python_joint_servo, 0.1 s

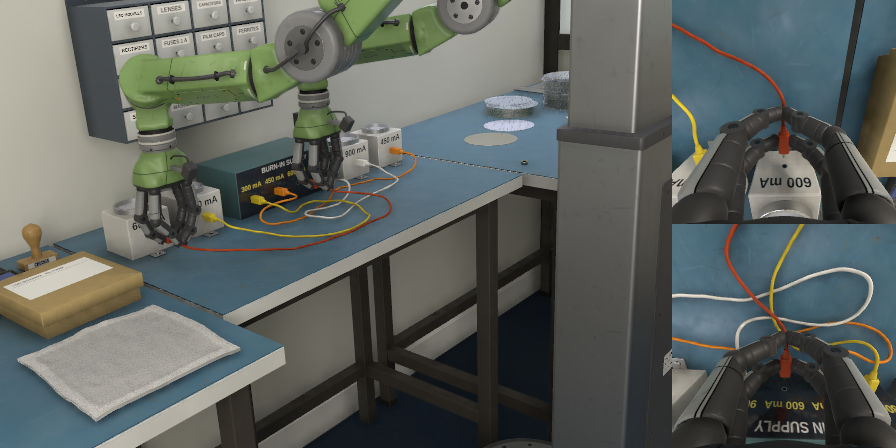R joints -23 12 30 40 31 -100 -39, 516 -12 806, -1 0 -100, -6 100 0, 0, tips 18 -3 147, 18 7 147, -18 13 146, -18 -10 146. L joints 18 12 24 50 146 105 36, 519 341 806, -2 0 -100, 6 100 0, 0, tips 19 3 146, 18 -7 147, -18 -12 146, -18 12 146. Torso joints 811. Base. Camera -535 1035 1248, 66 -67 -34, -73 -68 -7
right.servo_j([-0.403, 0.214, 0.524, 0.705, 0.537, -1.744, -0.688])
right.gripper.move(0.000)
right.move_thumb(0.018, -0.003, 0.147)
right.move_index(0.018, 0.007, 0.147)
right.move_middle(-0.018, 0.013, 0.146)
right.move_ring(-0.018, -0.010, 0.146)
left.servo_j([0.311, 0.211, 0.414, 0.872, 2.554, 1.832, 0.627])
left.gripper.move(0.000)
left.move_thumb(0.019, 0.003, 0.146)
left.move_index(0.018, -0.007, 0.147)
left.move_middle(-0.018, -0.012, 0.146)
left.move_ring(-0.018, 0.012, 0.146)
torso.move(0.811)
base.move(0.000, 0.000, 0.000)

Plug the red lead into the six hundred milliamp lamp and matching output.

right.servo_j([-0.392, 0.274, 0.488, 0.663, 0.531, -1.722, -0.709])
right.move_thumb(0.018, 0.021, 0.132)
right.move_index(0.018, -0.027, 0.124)
right.move_middle(-0.018, -0.019, 0.127)
right.move_ring(-0.018, 0.021, 0.127)
left.servo_j([0.304, 0.272, 0.380, 0.823, 2.566, 1.809, 0.646])
left.move_thumb(0.019, -0.020, 0.132)
left.move_index(0.018, 0.029, 0.123)
left.move_middle(-0.018, 0.021, 0.127)
left.move_ring(-0.018, -0.020, 0.127)
